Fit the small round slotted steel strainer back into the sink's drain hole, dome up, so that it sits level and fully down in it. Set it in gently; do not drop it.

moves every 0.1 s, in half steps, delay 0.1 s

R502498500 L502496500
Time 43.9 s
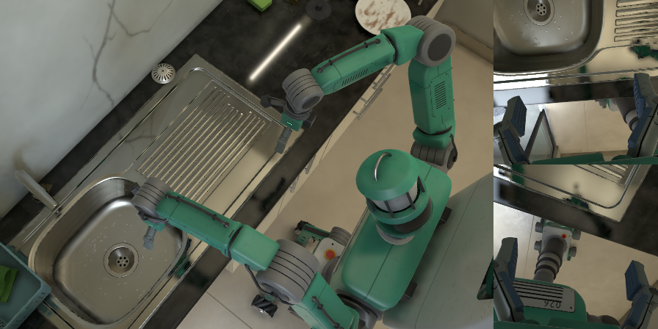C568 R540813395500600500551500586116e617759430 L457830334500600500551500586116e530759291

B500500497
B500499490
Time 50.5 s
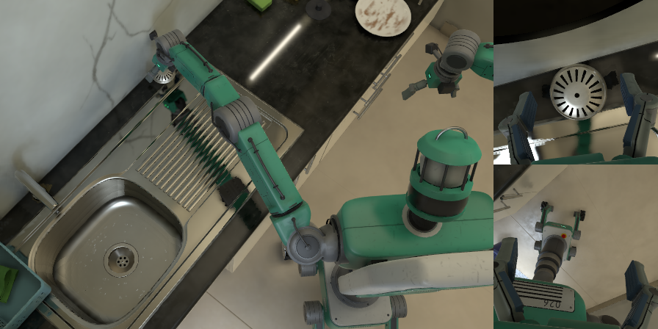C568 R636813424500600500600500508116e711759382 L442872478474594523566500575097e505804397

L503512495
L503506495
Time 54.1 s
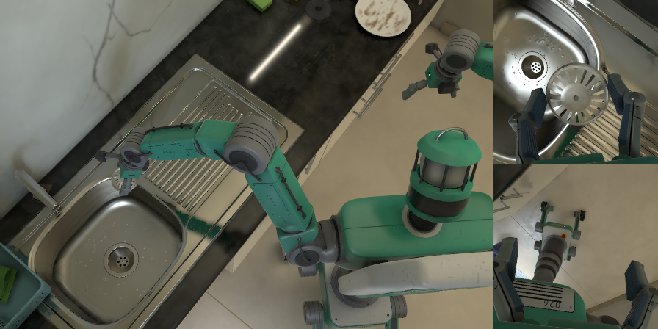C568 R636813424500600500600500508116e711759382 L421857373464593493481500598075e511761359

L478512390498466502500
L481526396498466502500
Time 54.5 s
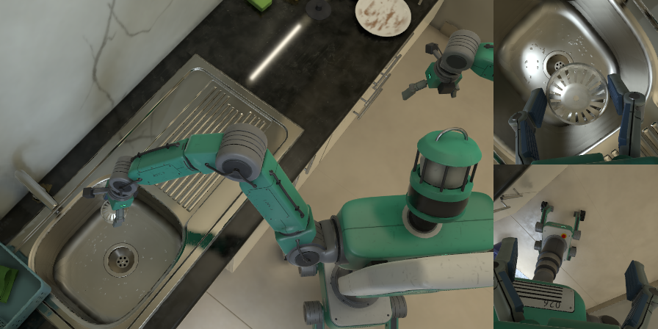C568 R636813424500600500600500508116e711759382 L416860350467593484457500590075e505763356

L489582433500484500500
L492592449500488500500
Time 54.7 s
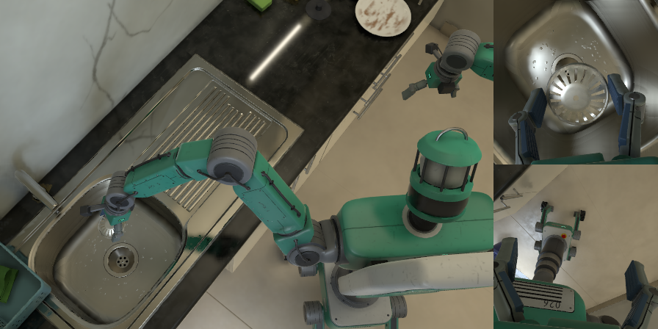C568 R636813424500600500600500508116e711759382 L414869339468593481448500586075e496768354

L495598458498490502500
L497600466500490502500
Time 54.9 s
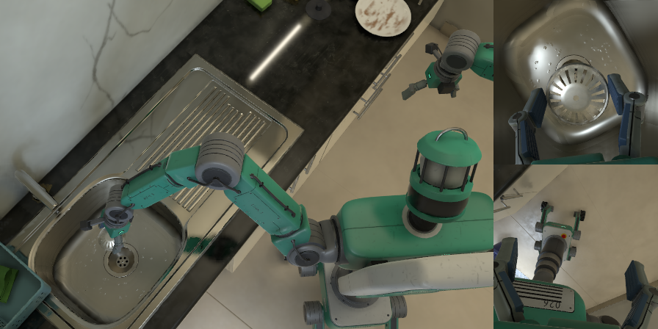C568 R636813424500600500600500508116e711759382 L413877335469593480446500584075e493771354

L498602476500492502500
L499604482
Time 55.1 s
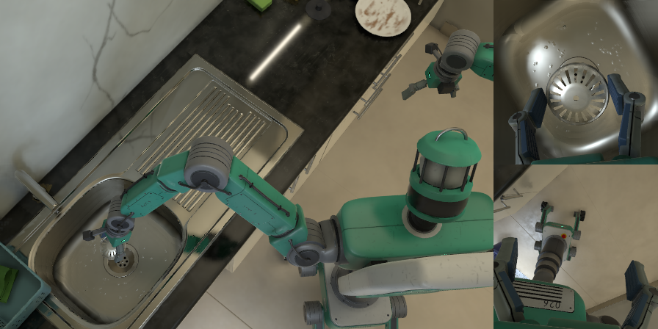C568 R636813424500600500600500508116e711759382 L412889331470593478442500582075e487777354

L500596490500498500500
L503586495
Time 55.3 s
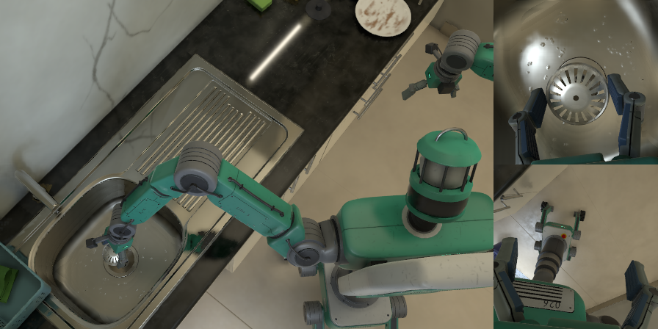C568 R636813424500600500600500508116e711759382 L411901329470593477441500581075e481784355

L504564499
L504540499
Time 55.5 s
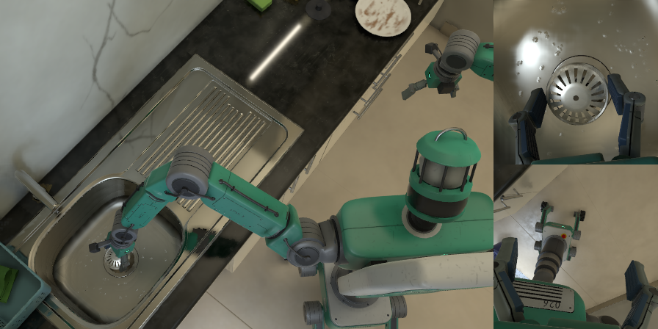C568 R636813424500600500600500508116e711759382 L411911329471593477440501580075e476791355

L502516500
hold
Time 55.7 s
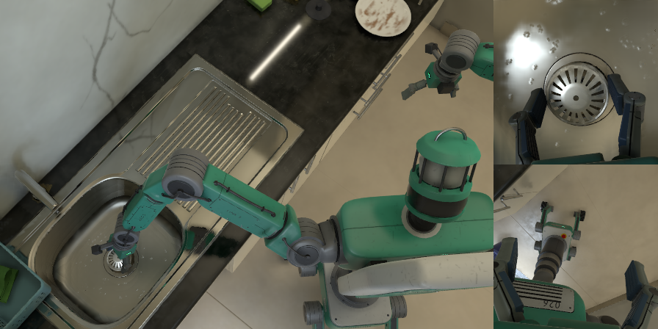C568 R636813424500600500600500508116e711759382 L412916329470593477440501580075e474795355

hold
hold
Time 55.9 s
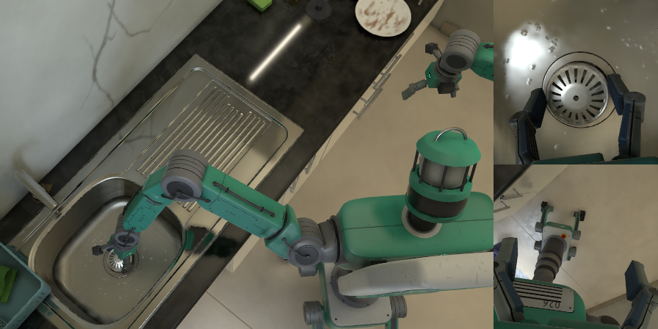C568 R636813424500600500600500508116e711759382 L412917329470593477440500580075e474796355

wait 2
L500496500
hold
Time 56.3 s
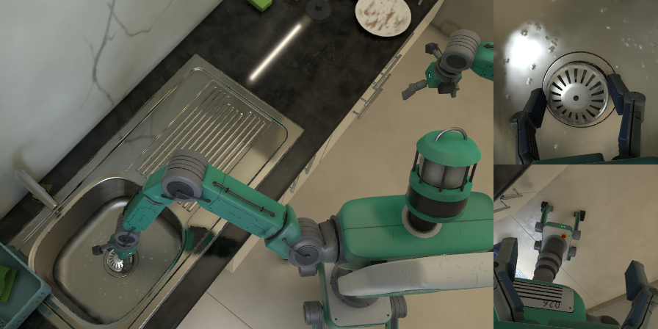C568 R636813424500600500600500508116e711759382 L412917329470593477440500580075e474796355

hold
hold
L502506498
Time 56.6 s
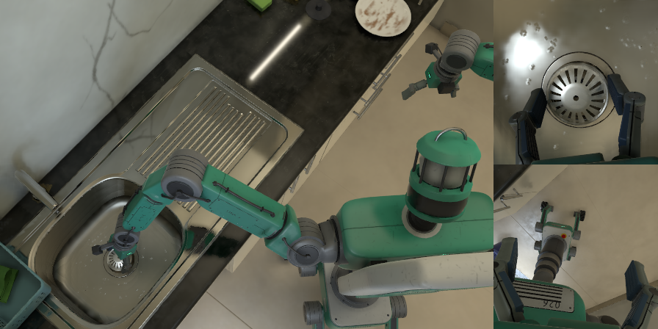C568 R636813424500600500600500508116e711759382 L411917329470593477440500580075e474796355

L500516498
L500520498500500502500
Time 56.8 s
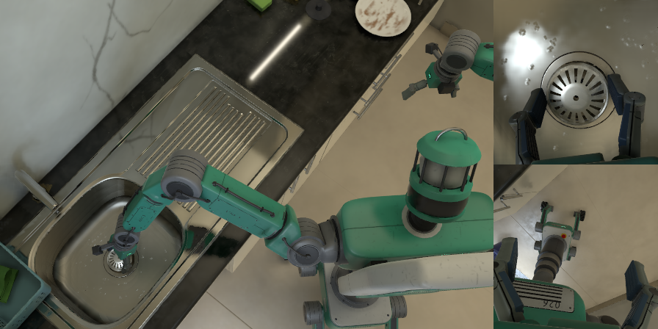C568 R636813424500600500600500508116e711759382 L411918329470593477440500580075e473796355

L502516500
L502510500
